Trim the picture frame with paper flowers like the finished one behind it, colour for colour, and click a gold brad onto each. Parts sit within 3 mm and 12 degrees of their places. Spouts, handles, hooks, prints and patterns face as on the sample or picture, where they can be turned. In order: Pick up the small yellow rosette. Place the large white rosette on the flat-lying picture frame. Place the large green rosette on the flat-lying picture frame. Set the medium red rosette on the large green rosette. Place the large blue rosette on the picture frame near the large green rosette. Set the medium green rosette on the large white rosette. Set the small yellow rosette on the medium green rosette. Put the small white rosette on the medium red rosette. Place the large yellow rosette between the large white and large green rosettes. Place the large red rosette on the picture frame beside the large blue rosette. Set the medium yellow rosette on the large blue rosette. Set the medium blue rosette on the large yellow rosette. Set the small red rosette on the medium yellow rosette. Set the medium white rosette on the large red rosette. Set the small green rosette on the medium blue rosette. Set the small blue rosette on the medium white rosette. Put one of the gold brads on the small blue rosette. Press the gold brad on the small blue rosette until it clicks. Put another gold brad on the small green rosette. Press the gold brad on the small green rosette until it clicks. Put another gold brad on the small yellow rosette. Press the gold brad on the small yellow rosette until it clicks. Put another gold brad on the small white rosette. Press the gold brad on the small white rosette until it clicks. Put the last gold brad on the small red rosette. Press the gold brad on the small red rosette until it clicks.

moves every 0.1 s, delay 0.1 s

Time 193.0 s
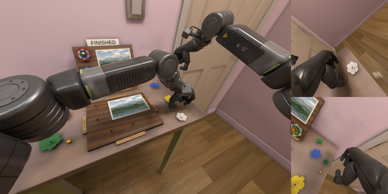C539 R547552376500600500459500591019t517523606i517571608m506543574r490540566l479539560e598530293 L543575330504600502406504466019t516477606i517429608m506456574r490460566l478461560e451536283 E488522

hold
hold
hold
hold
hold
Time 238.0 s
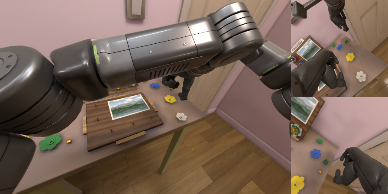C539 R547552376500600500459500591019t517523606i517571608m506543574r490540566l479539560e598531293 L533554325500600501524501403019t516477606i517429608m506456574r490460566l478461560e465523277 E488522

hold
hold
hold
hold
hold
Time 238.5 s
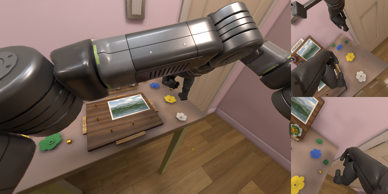C539 R547552376500600500459500591019t517523606i517571608m506543574r490540566l479539560e598531293 L533554325500600501524501403019t516477606i517429608m506456574r490460566l478461560e465523277 E488522

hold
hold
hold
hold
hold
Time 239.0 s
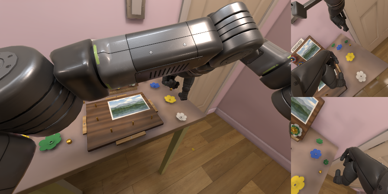C539 R547552376500600500459500591019t517523606i517571608m506543574r490540566l479539560e598531293 L533554325500600501524501403019t516477606i517429608m506456574r490460566l478461560e465523277 E488522

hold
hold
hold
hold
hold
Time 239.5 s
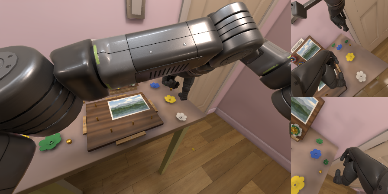C539 R547552376500600500459500591019t517523606i517571608m506543574r490540566l479539560e598531293 L533554325500600501524501403019t516477606i517429608m506456574r490460566l478461560e465523277 E488522

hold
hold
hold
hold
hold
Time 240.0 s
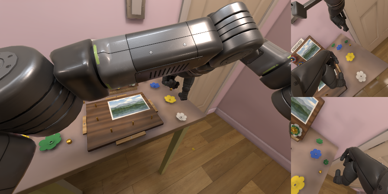C539 R547552376500600500459500591019t517523606i517571608m506543574r490540566l479539560e598531293 L533554325500600501524501403019t516477606i517429608m506456574r490460566l478461560e465523277 E488522

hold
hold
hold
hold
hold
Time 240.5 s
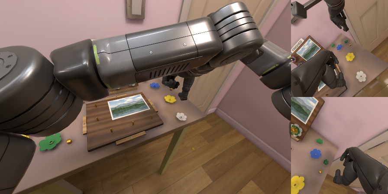C539 R547552376500600500459500591019t517523606i517571608m506543574r490540566l479539560e598531293 L533554325500600501524501403019t516477606i517429608m506456574r490460566l478461560e465523277 E488522

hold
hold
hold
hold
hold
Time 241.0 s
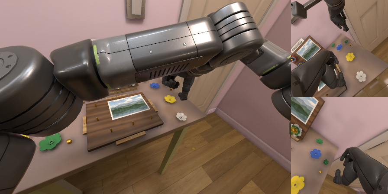C539 R547552376500600500459500591019t517523606i517571608m506543574r490540566l479539560e598531293 L533554325500600501524501403019t516477606i517429608m506456574r490460566l478461560e465523277 E488522

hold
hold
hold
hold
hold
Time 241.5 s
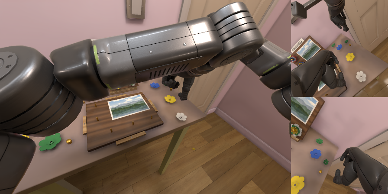C539 R547552376500600500459500591019t517523606i517571608m506543574r490540566l479539560e598531293 L533554325500600501524501403019t516477606i517429608m506456574r490460566l478461560e465523277 E488522

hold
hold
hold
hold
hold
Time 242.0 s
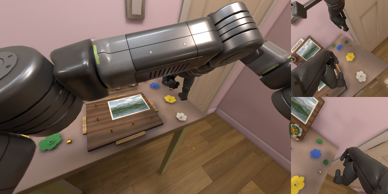C539 R547552376500600500459500591019t517523606i517571608m506543574r490540566l479539560e598531293 L533554325500600501524501403019t516477606i517429608m506456574r490460566l478461560e465523277 E488522

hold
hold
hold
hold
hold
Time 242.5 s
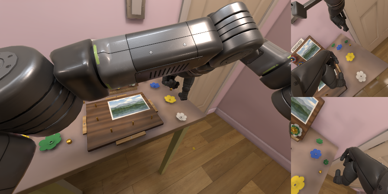C539 R547552376500600500459500591019t517523606i517571608m506543574r490540566l479539560e598531293 L533554325500600501524501403019t516477606i517429608m506456574r490460566l478461560e465523277 E488522

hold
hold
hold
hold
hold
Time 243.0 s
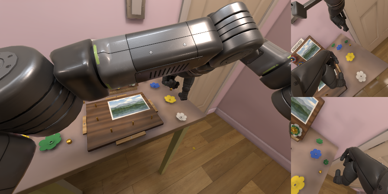C539 R547552376500600500459500591019t517523606i517571608m506543574r490540566l479539560e598531293 L533554325500600501524501403019t516477606i517429608m506456574r490460566l478461560e465523277 E488522

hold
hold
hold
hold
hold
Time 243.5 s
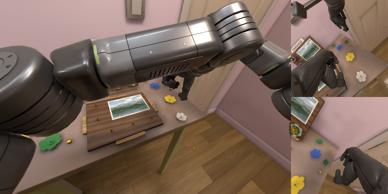C539 R547552376500600500459500591019t517523606i517571608m506543574r490540566l479539560e598531293 L533554325500600501524501403019t516477606i517429608m506456574r490460566l478461560e465523277 E488522

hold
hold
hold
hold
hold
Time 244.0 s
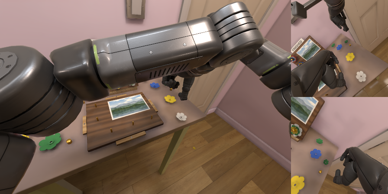C539 R547552376500600500459500591019t517523606i517571608m506543574r490540566l479539560e598531293 L533554325500600501524501403019t516477606i517429608m506456574r490460566l478461560e465523277 E488522

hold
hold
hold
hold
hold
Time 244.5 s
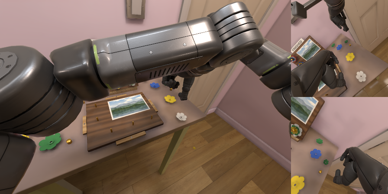C539 R547552376500600500459500591019t517523606i517571608m506543574r490540566l479539560e598531293 L533554325500600501524501403019t516477606i517429608m506456574r490460566l478461560e465523277 E488522

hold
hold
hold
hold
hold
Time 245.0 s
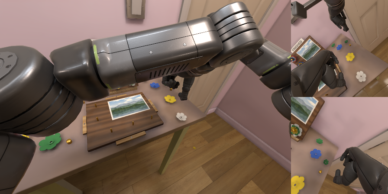C539 R547552376500600500459500591019t517523606i517571608m506543574r490540566l479539560e598531293 L533554325500600501524501403019t516477606i517429608m506456574r490460566l478461560e465523277 E488522

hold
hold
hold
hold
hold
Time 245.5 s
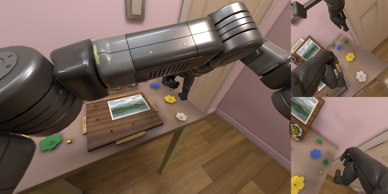C539 R547552376500600500459500591019t517523606i517571608m506543574r490540566l479539560e598531293 L533554325500600501524501403019t516477606i517429608m506456574r490460566l478461560e465523277 E488522

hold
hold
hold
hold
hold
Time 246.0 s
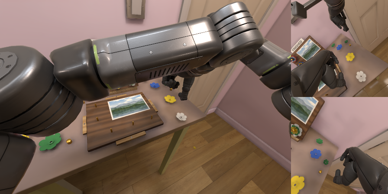C539 R547552376500600500459500591019t517523606i517571608m506543574r490540566l479539560e598531293 L533554325500600501524501403019t516477606i517429608m506456574r490460566l478461560e465523277 E488522

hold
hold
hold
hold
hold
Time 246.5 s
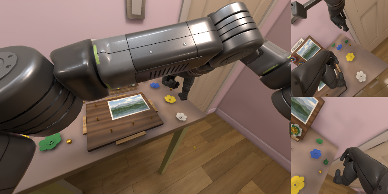C539 R547552376500600500459500591019t517523606i517571608m506543574r490540566l479539560e598531293 L533554325500600501524501403019t516477606i517429608m506456574r490460566l478461560e465523277 E488522

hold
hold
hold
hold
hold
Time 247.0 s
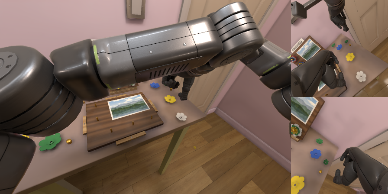C539 R547552376500600500459500591019t517523606i517571608m506543574r490540566l479539560e598531293 L533554325500600501524501403019t516477606i517429608m506456574r490460566l478461560e465523277 E488522

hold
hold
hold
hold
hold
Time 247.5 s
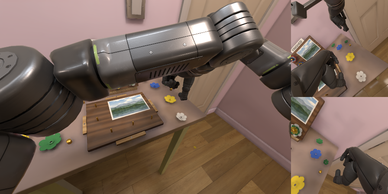C539 R547552376500600500459500591019t517523606i517571608m506543574r490540566l479539560e598531293 L533554325500600501524501403019t516477606i517429608m506456574r490460566l478461560e465523277 E488522

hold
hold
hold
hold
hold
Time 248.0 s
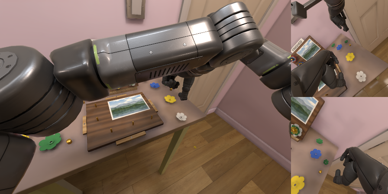C539 R547552376500600500459500591019t517523606i517571608m506543574r490540566l479539560e598531293 L533554325500600501524501403019t516477606i517429608m506456574r490460566l478461560e465523277 E488522

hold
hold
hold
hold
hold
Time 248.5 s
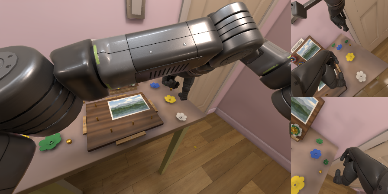C539 R547552376500600500459500591019t517523606i517571608m506543574r490540566l479539560e598531293 L533554325500600501524501403019t516477606i517429608m506456574r490460566l478461560e465523277 E488522

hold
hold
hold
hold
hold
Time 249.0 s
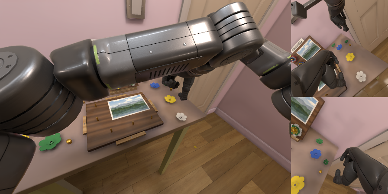C539 R547552376500600500459500591019t517523606i517571608m506543574r490540566l479539560e598531293 L533554325500600501524501403019t516477606i517429608m506456574r490460566l478461560e465523277 E488522

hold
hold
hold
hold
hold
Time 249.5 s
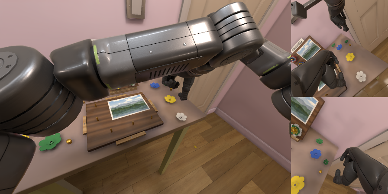C539 R547552376500600500459500591019t517523606i517571608m506543574r490540566l479539560e598531293 L533554325500600501524501403019t516477606i517429608m506456574r490460566l478461560e465523277 E488522

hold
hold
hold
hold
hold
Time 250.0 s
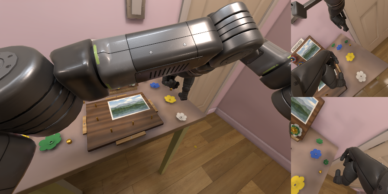C539 R547552376500600500459500591019t517523606i517571608m506543574r490540566l479539560e598531293 L533554326500600501524501403019t516477606i517429608m506456574r490460566l478461560e465523277 E488522

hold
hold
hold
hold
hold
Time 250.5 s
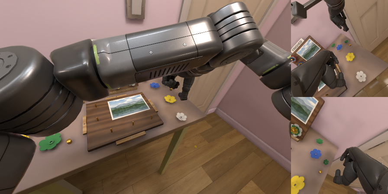C539 R547552376500600500459500591019t517523606i517571608m506543574r490540566l479539560e598531293 L533554326500600501524501403019t516477606i517429608m506456574r490460566l478461560e465523277 E488522

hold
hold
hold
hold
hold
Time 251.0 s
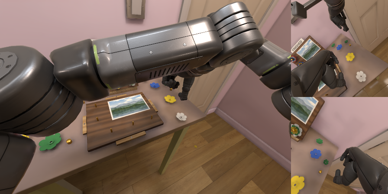C539 R547552376500600500459500591019t517523606i517571608m506543574r490540566l479539560e598531293 L533554325500600501524501403019t516477606i517429608m506456574r490460566l478461560e465523277 E488522

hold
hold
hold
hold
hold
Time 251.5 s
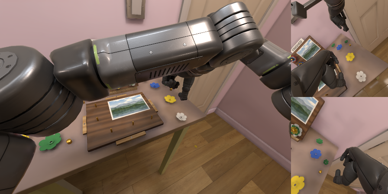C539 R547552376500600500459500591019t517523606i517571608m506543574r490540566l479539560e598531293 L533554325500600501524501403019t516477606i517429608m506456574r490460566l478461560e465523277 E488522

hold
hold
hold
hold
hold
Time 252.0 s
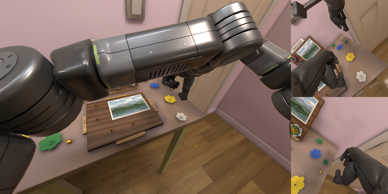C539 R547552376500600500459500591019t517523606i517571608m506543574r490540566l479539560e598531293 L533554326500600501524501403019t516477606i517429608m506456574r490460566l478461560e465523277 E488522

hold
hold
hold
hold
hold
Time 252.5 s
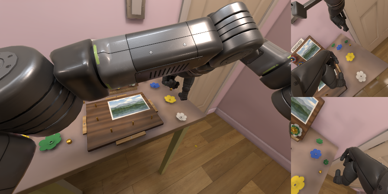C539 R547552376500600500459500591019t517523606i517571608m506543574r490540566l479539560e598531293 L533554326500600501524501403019t516477606i517429608m506456574r490460566l478461560e465523277 E488522

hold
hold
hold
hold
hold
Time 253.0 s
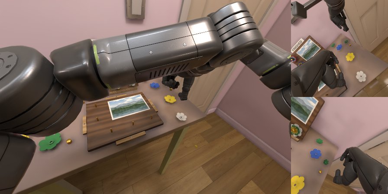C539 R547552376500600500459500591019t517523606i517571608m506543574r490540566l479539560e598531293 L533554326500600501524501403019t516477606i517429608m506456574r490460566l478461560e465523277 E488522

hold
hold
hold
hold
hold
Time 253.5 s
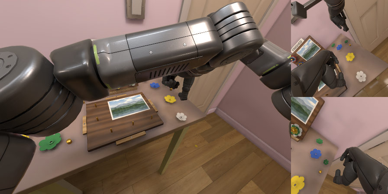C539 R547552376500600500459500591019t517523606i517571608m506543574r490540566l479539560e598531293 L533554325500600501524501403019t516477606i517429608m506456574r490460566l478461560e465523277 E488522

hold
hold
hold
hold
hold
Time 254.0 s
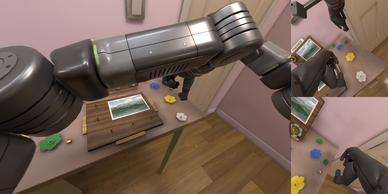C539 R547552376500600500459500591019t517523606i517571608m506543574r490540566l479539560e598531293 L533554325500600501524501403019t516477606i517429608m506456574r490460566l478461560e465523277 E488522

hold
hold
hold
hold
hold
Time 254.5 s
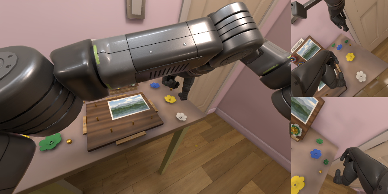C539 R547552376500600500459500591019t517523606i517571608m506543574r490540566l479539560e598531293 L533554325500600501524501403019t516477606i517429608m506456574r490460566l478461560e465523277 E488522

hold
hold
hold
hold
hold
